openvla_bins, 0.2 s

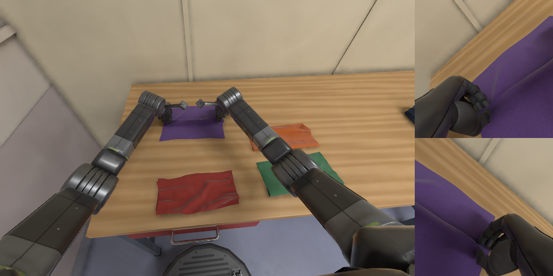R 54 -88 818, -1 62 78, -6 -78 62, 12, tips 16 39 121, 21 64 124, 4 67 124, -12 65 121, -28 67 110. L -176 -75 805, -1 62 78, 5 78 -62, 2, tips 17 -44 121, 21 -59 124, 4 -62 124, -12 -60 122, -28 -62 109. Base. Head -6 49. Camera 1389, 0 -64 -77

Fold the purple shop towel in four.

128 128 127 128 128 128 54 128 125 128 128 128 128 128 128 128 128 128 128 128 128 128 128 128 128 128 128 128 16 128 131 129 128 127 128 128 128 128 128 129 128 128 129 128 128 128 128 128 128
